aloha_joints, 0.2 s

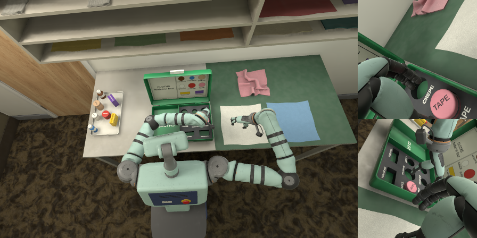R joints 117 134 -84 122 164 -89 -23, 367 -380 181, 0 0 -100, 46 89 0, 48, tips 13 9 104, 18 69 106, 3 70 105. L joints 105 4 -59 88 84 -119 113, 470 -209 89, 0 0 -100, -92 38 0, 57, tips 13 -4 104, 18 -74 105, 3 -73 105. Torso joints 101. Base. Camera -11 -97 1209, 40 5 -92, -4 -100 -7
[1.837, 0.074, -1.027, 1.529, 1.470, -2.076, 1.966, 0.70, 0.013, -0.004, 0.104, 0.018, -0.074, 0.105, 0.003, -0.073, 0.105, 2.035, 2.336, -1.459, 2.135, 2.864, -1.553, -0.406, 0.60, 0.013, 0.009, 0.104, 0.018, 0.069, 0.106, 0.003, 0.070, 0.105, 0.101, 0.000, 0.000, 0.000]

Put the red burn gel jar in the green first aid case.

[1.866, 0.132, -0.999, 1.595, 1.563, -2.137, 2.008, 0.70, 0.013, -0.004, 0.104, 0.018, -0.074, 0.105, 0.003, -0.074, 0.105, 2.035, 2.336, -1.459, 2.135, 2.863, -1.552, -0.406, 0.60, 0.013, 0.009, 0.104, 0.018, 0.069, 0.106, 0.003, 0.070, 0.105, 0.101, 0.000, 0.000, 0.000]
